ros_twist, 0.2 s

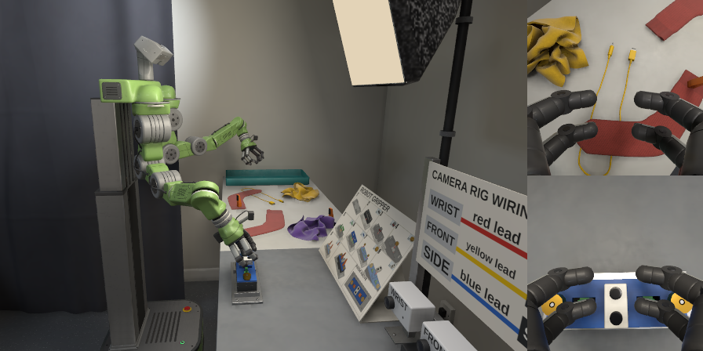R 429 -560 82, 56 -1 -83, -2 -100 0, 39, tips 18 -27 131, 18 27 131, -18 27 130, -18 -28 130. L 536 350 191, 37 -44 -82, -77 -64 0, 34, tips 18 25 131, 18 -25 130, -18 -25 130, -18 25 130. Base. Camera 334 -1549 604, 12 96 -25, 99 -12 2

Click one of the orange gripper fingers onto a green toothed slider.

right_twist: {linear: {x: 0.004, y: 0.004, z: 0.091}, angular: {x: 0.00, y: 0.00, z: 0.00}}
right_gripper: {position: 0.037}
right_thumb: {thumb_x: 0.000, thumb_y: 0.007, thumb_z: 0.000}
right_index: {index_x: 0.000, index_y: -0.008, index_z: 0.000}
right_middle: {middle_x: 0.000, middle_y: 0.000, middle_z: 0.000}
right_ring: {ring_x: 0.000, ring_y: 0.006, ring_z: -0.002}
left_twist: {linear: {x: 0.000, y: 0.000, z: 0.000}, angular: {x: 0.00, y: 0.00, z: 0.00}}
left_gripper: {position: 0.034}
left_thumb: {thumb_x: 0.000, thumb_y: 0.000, thumb_z: 0.000}
left_index: {index_x: 0.000, index_y: 0.000, index_z: 0.000}
left_middle: {middle_x: 0.000, middle_y: 0.000, middle_z: 0.000}
left_ring: {ring_x: 0.000, ring_y: 0.000, ring_z: 0.000}
cmd_vel: {linear: {x: 0.000, y: 0.000}, angular: {z: 0.00}}
